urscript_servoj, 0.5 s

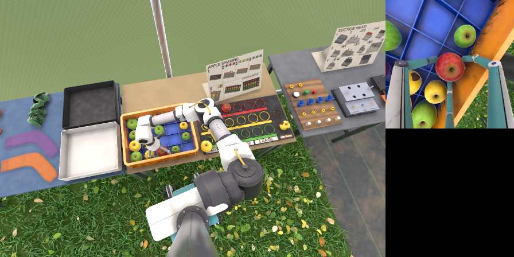R joints 63 10 -101 77 -109 81 85, 379 45 51, -14 -16 -98, -97 22 10, 70, tips 0 -41 199, 36 21 199, -35 20 199. Torso joints 494. Base. Camera 29 -26 1253, 33 -14 -93, -39 -92 0
servoj([1.1001, 0.1746, -1.7597, 1.3457, -1.9003, 1.4178, 1.4806])
rq_move(153)
set_thumb([0.000, -0.041, 0.199])
set_index([0.036, 0.021, 0.199])
set_middle([-0.035, 0.020, 0.199])
set_torso([0.494])
set_base([0.000, 0.000, 0.0000])

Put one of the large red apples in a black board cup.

servoj([1.1551, 0.1919, -1.7514, 1.4167, -1.8594, 1.4574, 1.5145])
rq_move(178)
set_thumb([0.000, -0.014, 0.193])
set_index([0.001, 0.000, 0.189])
set_middle([0.001, 0.000, 0.188])
set_base([0.000, 0.000, -0.0001])
